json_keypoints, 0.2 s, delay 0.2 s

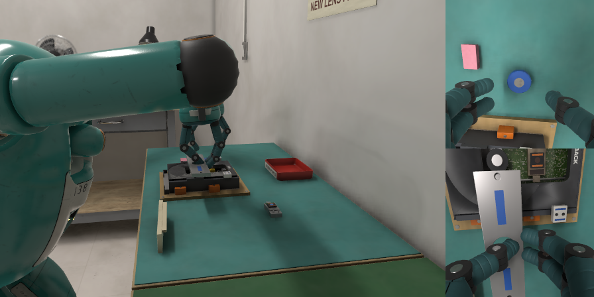R 409 6 90, 8 -1 -100, 99 8 8, 1, tips 0 -9 144, 12 9 146, -12 8 146. L 434 270 60, -4 -3 -100, 100 7 -4, 55, tips 0 37 145, 12 -36 146, -12 -36 147. Base. Camera 372 -767 324, 10 96 -26, 99 -10 0
{"right": {"points": [400.0, 6.8, 209.3, 398.9, 5.3, 88.9, 419.3, 6.9, 90.5], "thumb": [0.0, -9.1, 143.8], "index": [11.5, 8.6, 146.0], "middle": [-11.5, 8.4, 146.2]}, "left": {"points": [439.3, 273.5, 180.2, 471.7, 272.9, 58.7, 396.9, 267.6, 61.9], "thumb": [0.0, 36.6, 145.3], "index": [11.5, -35.6, 146.2], "middle": [-11.5, -35.6, 146.7]}, "base": [0.0, 0.0, 0.000]}

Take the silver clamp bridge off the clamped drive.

{"right": {"points": [411.3, -93.3, 209.1, 411.4, -94.5, 88.7, 431.6, -92.9, 90.4], "thumb": [0.0, 23.9, 120.8], "index": [11.5, -21.4, 128.0], "middle": [-11.5, -21.2, 128.2]}, "left": {"points": [424.2, 244.2, 207.5, 457.7, 243.9, 86.1, 381.7, 238.6, 89.1], "thumb": [0.0, 37.4, 145.2], "index": [11.5, -36.0, 146.3], "middle": [-11.5, -36.4, 146.6]}, "base": [-0.1, 0.0, 0.000]}
